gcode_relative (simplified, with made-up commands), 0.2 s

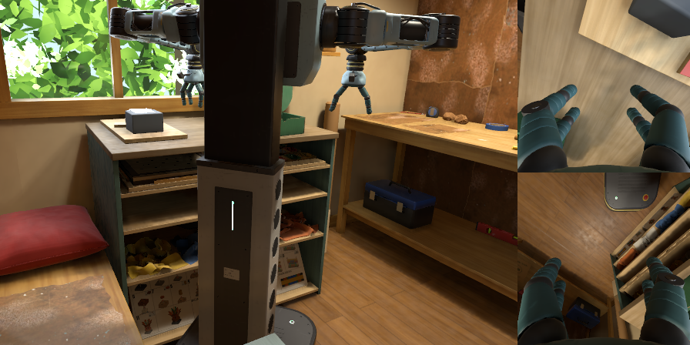R 400 -228 1001, -1 0 -100, 0 100 0, 112, tips 19 -66 131, 19 66 131, -19 66 131, -19 -66 131. L 395 394 977, 0 -1 -100, 29 96 -1, 71, tips 19 44 131, 19 -44 131, -19 -44 131, -19 43 131. Base. Camera -1044 -346 1180, 91 29 -29, 31 -95 4

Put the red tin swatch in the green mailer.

T2 G91 G1 X4.2 Y52.3 Z-1.4 A-0.2 B0.0 C-4.9 S65.5
T2 M100 (thumb) 0.0 2.6 0.0
T2 M100 (index) 0.0 -4.3 0.0
T2 M100 (middle) 0.0 -3.6 0.0
T2 M100 (ring) 0.0 4.4 0.0
